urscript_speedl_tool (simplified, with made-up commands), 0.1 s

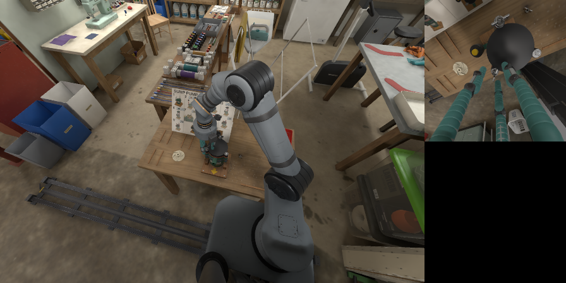R -29 699 412, 1 100 -1, 100 -1 5, 45. Base. Head 15 57. Camera 914, 0 84 54, 100 0 0

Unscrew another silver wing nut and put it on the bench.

speedl(in_tool([0.013, -0.002, 0.000, 0.02, -0.01, 2.15]), a=5)
rq_move(165)
set_base([0.000, 0.000, 0.00])
set_head([0.00, 0.00])
